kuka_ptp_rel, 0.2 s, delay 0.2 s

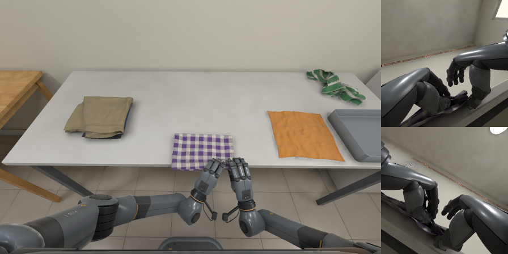R joints 3 40 -64 67 -120 -87 163, 425 -170 822, 97 20 -14, 14 3 99, 52, tips 17 13 124, 27 81 125, 6 81 125, -16 81 121. L joints 27 10 -91 48 -110 -81 156, 430 -125 824, 83 -54 -17, -14 10 -98, 0, tips 17 -37 123, 24 -54 125, 6 -55 124, -13 -48 121. Torso joints 716. Base. Head 0 52. Camera 126 0 1464, 62 0 -78, 0 -100 0

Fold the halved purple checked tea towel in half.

R: GRIP(52.2)
L: PTP_REL {A1 -0.28, A2 -0.17, A3 0.27, A4 0.01, A5 0.24, A6 -0.20, A7 -0.57}
L: GRIP(0.0)
